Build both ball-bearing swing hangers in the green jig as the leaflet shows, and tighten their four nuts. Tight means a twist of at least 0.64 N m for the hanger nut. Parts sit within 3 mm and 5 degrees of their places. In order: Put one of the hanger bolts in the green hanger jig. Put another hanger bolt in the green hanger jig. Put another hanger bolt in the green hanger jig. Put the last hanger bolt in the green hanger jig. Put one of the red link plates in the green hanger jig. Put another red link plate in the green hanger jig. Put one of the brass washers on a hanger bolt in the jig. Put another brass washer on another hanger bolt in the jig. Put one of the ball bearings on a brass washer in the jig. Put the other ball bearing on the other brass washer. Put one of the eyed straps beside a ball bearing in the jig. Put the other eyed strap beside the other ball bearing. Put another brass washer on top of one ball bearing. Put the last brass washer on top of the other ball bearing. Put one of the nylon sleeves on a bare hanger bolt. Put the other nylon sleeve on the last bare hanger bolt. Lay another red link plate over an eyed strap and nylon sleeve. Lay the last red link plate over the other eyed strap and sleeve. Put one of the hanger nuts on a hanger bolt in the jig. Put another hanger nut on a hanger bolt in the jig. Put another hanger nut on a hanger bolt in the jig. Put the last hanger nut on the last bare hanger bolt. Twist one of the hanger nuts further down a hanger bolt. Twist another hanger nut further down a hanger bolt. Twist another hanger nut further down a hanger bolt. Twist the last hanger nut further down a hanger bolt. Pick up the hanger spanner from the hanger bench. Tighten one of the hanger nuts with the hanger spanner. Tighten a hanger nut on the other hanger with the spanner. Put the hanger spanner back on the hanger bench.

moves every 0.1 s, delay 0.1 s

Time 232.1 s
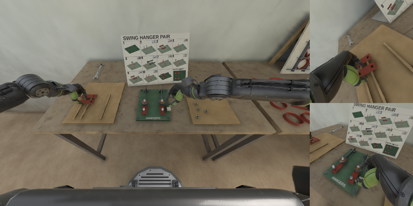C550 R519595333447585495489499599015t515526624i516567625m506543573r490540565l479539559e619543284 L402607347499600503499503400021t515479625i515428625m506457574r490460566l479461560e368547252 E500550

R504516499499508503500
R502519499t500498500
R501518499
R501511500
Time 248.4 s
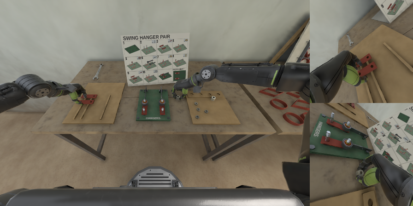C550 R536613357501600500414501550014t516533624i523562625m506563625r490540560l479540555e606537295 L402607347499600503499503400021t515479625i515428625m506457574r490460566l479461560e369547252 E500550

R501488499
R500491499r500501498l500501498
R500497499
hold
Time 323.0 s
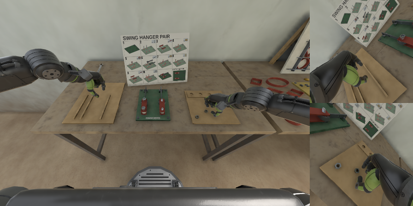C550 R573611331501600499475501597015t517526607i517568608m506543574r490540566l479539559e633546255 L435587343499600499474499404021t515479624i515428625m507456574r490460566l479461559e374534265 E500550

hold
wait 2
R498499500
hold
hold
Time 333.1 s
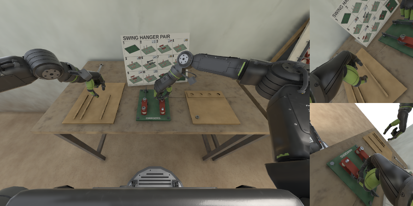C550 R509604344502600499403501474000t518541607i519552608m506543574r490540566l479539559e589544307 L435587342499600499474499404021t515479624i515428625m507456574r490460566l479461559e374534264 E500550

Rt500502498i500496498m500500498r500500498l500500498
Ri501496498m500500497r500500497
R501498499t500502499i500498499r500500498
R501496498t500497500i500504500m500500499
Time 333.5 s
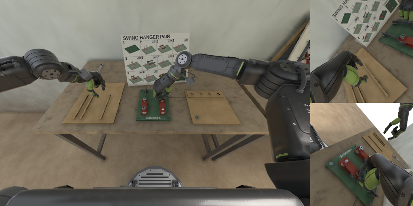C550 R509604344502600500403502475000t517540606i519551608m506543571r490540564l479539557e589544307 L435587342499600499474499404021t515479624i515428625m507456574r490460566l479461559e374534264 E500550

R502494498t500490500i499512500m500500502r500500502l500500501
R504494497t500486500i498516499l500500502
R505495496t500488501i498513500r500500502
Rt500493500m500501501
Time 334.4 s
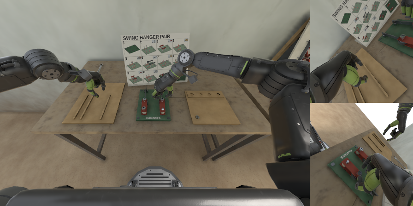C550 R511602343502600500403502475016t518525606i517568608m506543575r490540566l478539559e591543307 L435587342499600499474499404021t515479624i515428625m507456574r490460566l479461559e374534264 E500550

R500505499501493501500
R500506500501494501500
R500506500501495501500
R501506499
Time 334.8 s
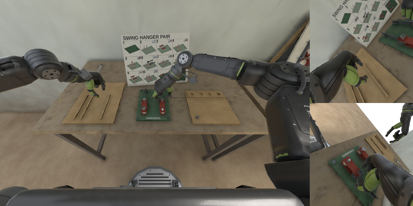C550 R510605344500600501406500465016t517525606i517568608m506543575r490540566l478539559e589546307 L435587342499600499474499404021t515479624i515428625m507456574r490460566l479461559e374534264 E500550

R501505499500499500500
R501503499
hold
hold
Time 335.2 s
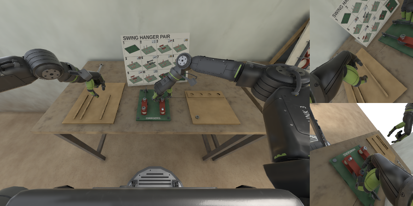C550 R510606344500600501406500465016t517525606i517568608m506543575r490540566l478539559e589547308 L435587342499600499474499404021t515479624i515428625m507456574r490460566l479461559e374534264 E500550

Rt500505500i501495500
hold
Ri500495500
Ri500495500
Rt500501500i500495500
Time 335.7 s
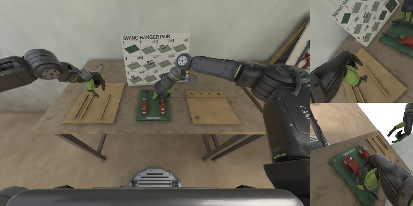C550 R510606344500600501406500465008t518530606i518563608m506543575r490540566l478539559e589547308 L435587342499600499474499404021t515479624i515428625m507456574r490460566l479461559e374534264 E500550

Rt500497500i501495500
Rt500498500i500499500
Rt500501499i500498498m500500498r500500499l501500499
Rt500504499i500498498m500500497r500500497l501500497
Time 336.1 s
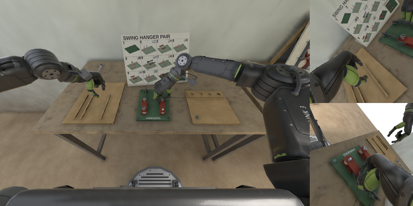C550 R510606344500600501406500465008t517529606i518560608m506543574r490540566l479539559e589547308 L435587342499600499474499404021t515479624i515428625m507456574r490460566l479461559e374534264 E500550

Rt501504499i501496498m500500497
Rt500503499m500500497r500500497
Rt500503499i501496499m500500497r500500497l500500498
Rm500500497l500500498
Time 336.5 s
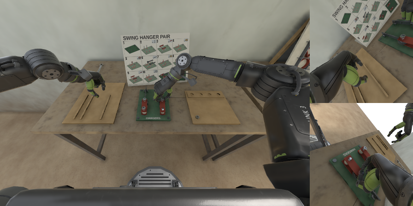C550 R510606344500600501406500465005t518532606i518560608m507543571r490540563l479539556e589547308 L435587342499600499474499404021t515479624i515428625m507456574r490460566l479461559e374534264 E500550

Rt500502499m500500497r500500497l500501498
Rm500500497l500501498
hold
Rm500501498r500501498l500501498
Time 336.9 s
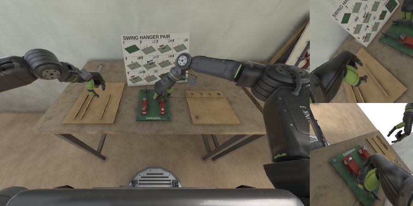C550 R510606344500600501406500465004t518532606i518560608m507543567r490540559l479540554e589547308 L435587342499600499474499404021t515479624i515428625m507456574r490460566l479461559e374534264 E500550

hold
hold
R501500499500517500500t500501499m500500499r499501499e511492494
R502500499500535500500
R502499499500540500500
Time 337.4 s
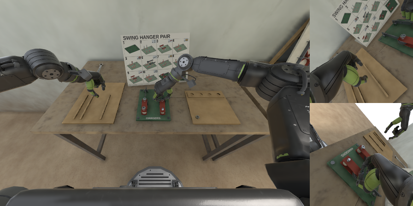C550 R510606344501600500400501490005t518532606i519560608m507544565r490542558l478541552e594543305 L435587342499600499474499404021t515479624i515428625m507456574r490460566l479461559e374534264 E500550

R501499499500539501500e509469490
R501499499501534501500e501460491
R501499499501528500500
R501499498500525500500
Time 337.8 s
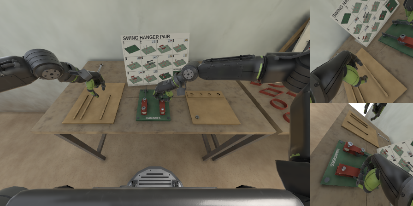C550 R511606344501600500408501540005t518532606i519560608m507544565r490542557l478541552e594529301 L435587343499600499474499404021t515479624i515428625m507456574r490460566l479461559e374534264 E500550

R501499498500525500500e487471496
R502500498500525500500e492487499
R501500498500525500500e500505502
R501500499500526500500e504518505
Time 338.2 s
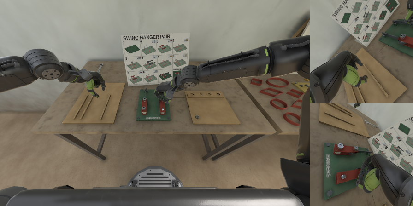C550 R511606343501600499432501574005t518532606i519560608m507544565r490542557l478541552e592523301 L435587343499600499474499404021t515479624i515428625m507456574r490460566l479461559e374534264 E500550

R502500499500533500500
R502499499500535500500i500497498
R500499499501523500500t500501500i500499500
Rt500499500i500502500
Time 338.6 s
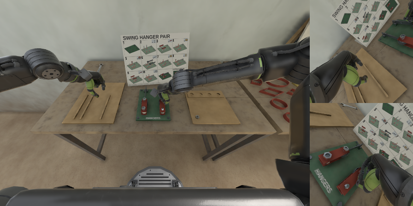C550 R511606343501600499464501593005t518532606i518561608m507544565r490542557l478541552e589527304 L435587343499600499474499404021t515479624i515428625m507456574r490460566l479461559e374534264 E500550

Rt500496501i500504500
Rt500494501i500507500
Rt500494501i499506500m500499505r500498503l500499502
Rt500498500i499503500m500500506r501497504l501497503
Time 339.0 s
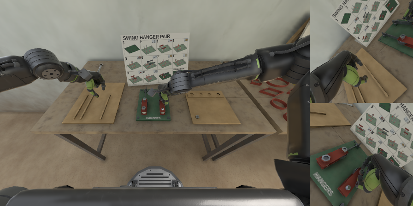C550 R511606343501600499465501594014t517526607i518568608m507543567r490540559l478540553e589527304 L435587343499600499474499404021t515479624i515428625m507456574r490460566l479461559e374534264 E500550

Rm500499507r500499506l500499505
Rm500500505
Rr500501503l500500503
Rr500500502
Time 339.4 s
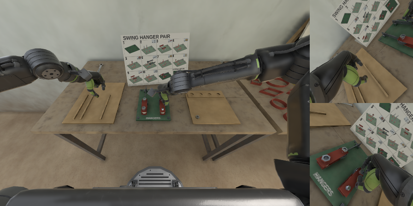C550 R511606343501600499465501594013t517527607i517567608m507543573r490540564l478539558e589527304 L435587343499600499474499404021t515479624i515428625m507456574r490460566l479461559e374534264 E500550

Rm500500501r500500502l501500502
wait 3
R502496499t500498500i500501500
R505485497500499500500
R511477494500498500500
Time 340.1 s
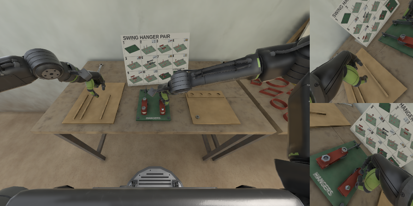C550 R512604343501600499464501593015t517526607i517568608m507543574r490540566l479539559e590525303 L435587343499600499474499404021t515479624i515428625m507456574r490460566l479461559e374534264 E500550

R528484487500494500500
R544496480500491500500
R551503477500490501500
R551505476499490501500
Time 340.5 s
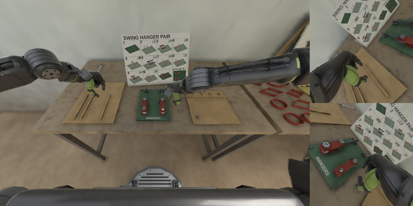C550 R528601336501600500454501589015t517525607i517568608m507543574r490540566l479539559e608526290 L435587343500600499474499404021t515479624i515428625m507456574r490460566l479461559e374534264 E500550

R550507476499489500500e546521454
R548509477500489499500e544531450
R546511478500490499500e536533449
R542513480499491500500e529530450
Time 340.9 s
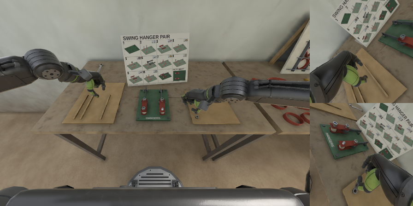C550 R549604326501600500441501581015t517525607i517568608m507543574r490540566l479539559e627538268 L435587343499600499474499404021t515479624i515428625m507456574r490460566l479461559e374534265 E500550

R529515486500494500500e516523466
R516516493500497499500
R506509497
hold
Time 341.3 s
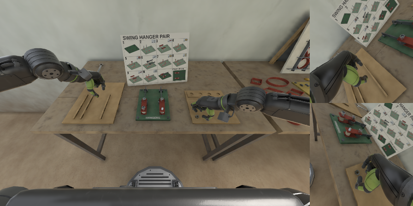C550 R557610323501600500436501577015t517525607i517568608m507543574r490540566l479539559e631545259 L435587343499600499474499404021t515479624i515428625m507456574r490460566l479461559e374534265 E500550

R500500500
hold
R499501499
R496508499500502500500
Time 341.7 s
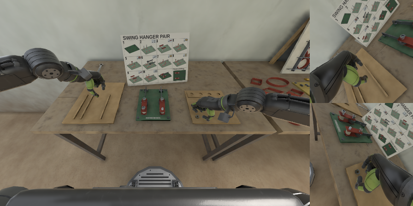C550 R557610323501600499436501577015t517525607i517568608m507543574r490540566l479539559e631545259 L435587343499600499474499404021t515479624i515428625m507456574r490460566l479461559e374534265 E500550

R494515499500504501500
R496515500
R499511500500501500500
R500505499
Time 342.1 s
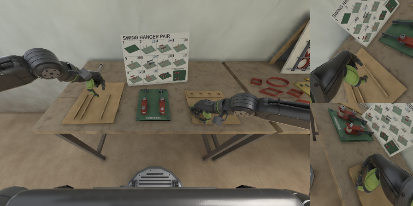C550 R555616323500600499439501579015t517525606i517568607m507543574r490540566l479539559e630546262 L435587343499600499474499404021t515479624i515428625m507456574r490460566l479461559e374534265 E500550

hold
hold
R501501498
R502500498t500505500i500496501
hold
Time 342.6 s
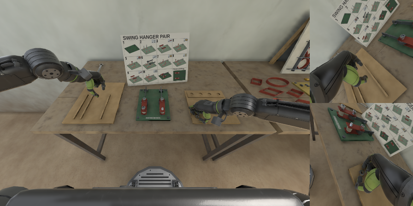C550 R556616323500600499439501579014t517526606i517568607m507543574r490540566l479539559e631546262 L435587343499600499474499404021t515479624i515428625m507456574r490460566l479461559e374534265 E500550

R501500498
Rt500503500i500495500
hold
Ri500495500
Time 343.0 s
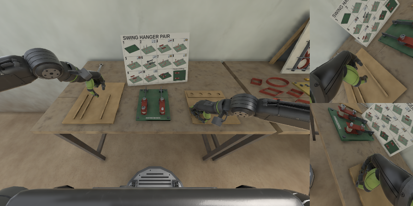C550 R556616322501600499439501579006t517531606i518562607m507543574r490540566l479539559e631546262 L435587343499600499474499404021t515479624i515428625m507456574r490460566l479461559e374534265 E500550

Rt500502500i500496501
Rt500499499i500499500
Rt500502498i500498498m500500497r500501498l500500498
Rr500500497
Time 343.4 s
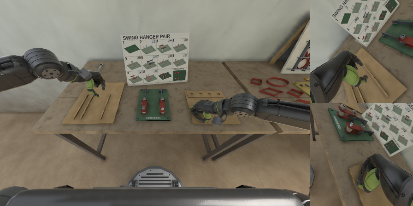C550 R556616322501600499439501579006t517531606i518560607m507543573r490541565l479539558e631546262 L435587343499600499474499404021t515479624i515428625m507456574r490460566l479461559e374534265 E500550

Rt501504499i501496499m500500497l501500497
R500496499m500500497r500500497
R500493499m500500497r500500497l501501498
R500489500t500503499m500500497l500500498
